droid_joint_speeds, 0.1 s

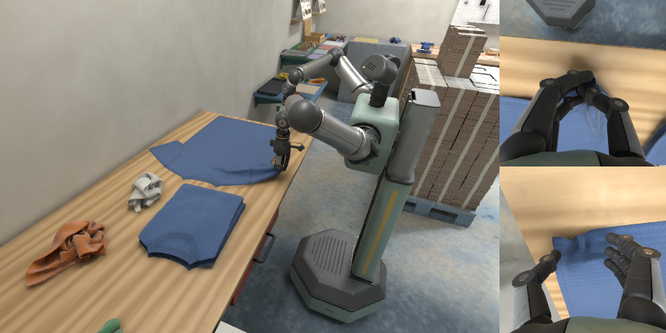R joints 128 38 -123 113 -69 25 70, 491 -203 900, -1 3 -100, -1 100 3, 69, tips 0 -44 145, 23 43 147, 0 42 147, -23 43 146. L joints 139 47 -123 136 -70 26 85, 381 212 917, -1 -2 -100, -1 100 -2, 0, tips 0 1 141, 23 5 140, 0 -15 148, -23 -2 143. Torso joints 595. Base. Camera 101 1269 1635, 31 -77 -55, -92 -40 3

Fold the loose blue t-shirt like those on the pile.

[-0.08, -0.01, -0.01, 0.00, 0.04, -0.08, 0.02, 0.45, 0.000, 0.000, 0.000, 0.000, 0.000, 0.000, 0.000, 0.000, 0.000, 0.000, 0.000, 0.000, 0.00, 0.00, 0.00, 0.00, 0.00, 0.00, 0.00, 1.00, 0.000, 0.000, 0.000, 0.000, 0.000, 0.000, 0.000, 0.000, 0.000, 0.000, 0.000, 0.000, 0.000, 0.000, 0.000, 0.00]
